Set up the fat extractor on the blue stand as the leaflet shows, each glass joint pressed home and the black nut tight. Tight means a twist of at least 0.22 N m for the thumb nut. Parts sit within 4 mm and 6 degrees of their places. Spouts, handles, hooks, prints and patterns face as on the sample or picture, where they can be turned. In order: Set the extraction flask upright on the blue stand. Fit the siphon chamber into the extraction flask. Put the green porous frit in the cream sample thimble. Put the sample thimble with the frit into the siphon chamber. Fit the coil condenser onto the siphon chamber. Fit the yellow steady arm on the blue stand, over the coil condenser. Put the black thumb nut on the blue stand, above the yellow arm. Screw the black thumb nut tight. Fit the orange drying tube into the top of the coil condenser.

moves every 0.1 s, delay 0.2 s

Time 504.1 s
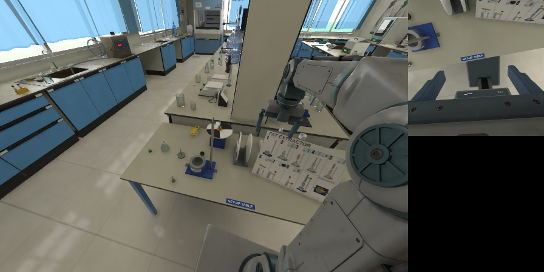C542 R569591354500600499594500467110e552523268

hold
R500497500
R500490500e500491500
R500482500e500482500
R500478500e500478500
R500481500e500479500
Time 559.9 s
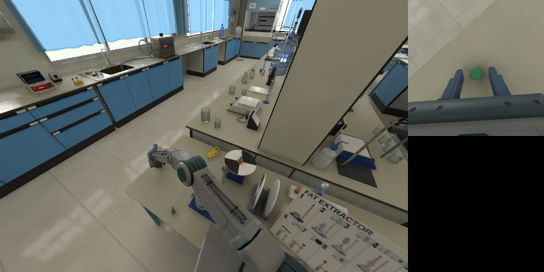C542 R422707396485594532591501541044e489612325

R500500500500500500474
hold
hold
hold
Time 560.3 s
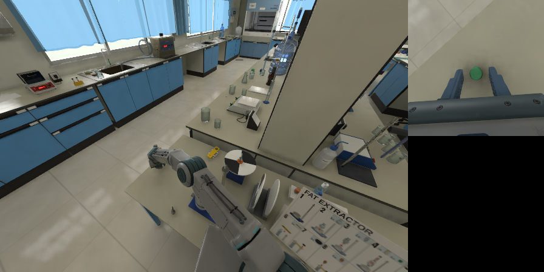C542 R422708396485594532591501541021e489612325

hold
hold
R501490500
R501478499
R504463499
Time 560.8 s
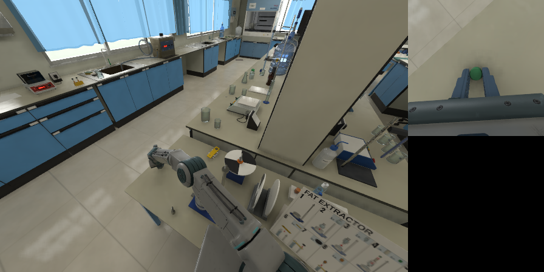C542 R422706396485594532591501541021e490611325

R508454498
R515445496
R522443493
R530444491
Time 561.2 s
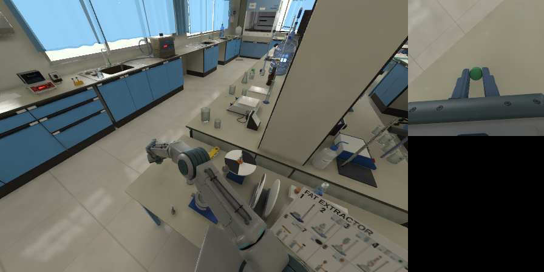C542 R425688395485594532591501541021e494593325

R537449489
R544454487
R548459486
R552464485e541453484
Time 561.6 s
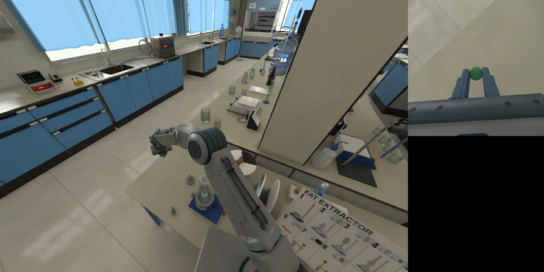C542 R440665391485593532591501541021e507567320

R555469484e542458482
R557473484e542462479
R558476483e541466477
R559479483500500499500e540469475
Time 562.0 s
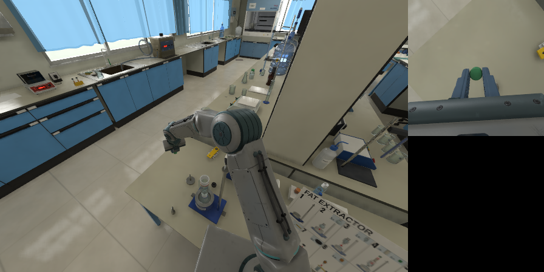C542 R466650384485593532591501541021e524548312

R560481483
R560484483
R561486483
R562488483499501500500
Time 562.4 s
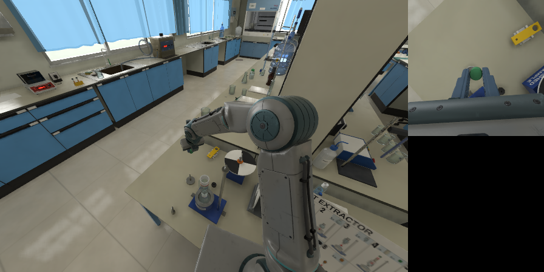C542 R492642376485593532591500541021e541536301

R562489482499502500500
R562491482500502500500
R562492483500503499500
R562493483500503499500
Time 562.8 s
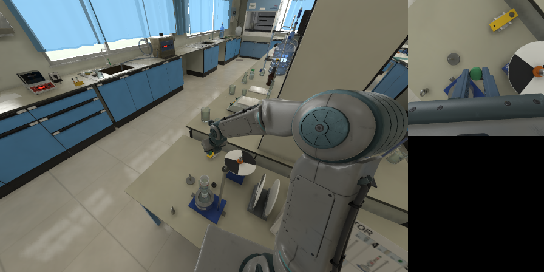C542 R518637369485593533592501539021e554529287

R562495483499503500500
R563496483499504500500
R563496483499504499500
R562497482500504499500
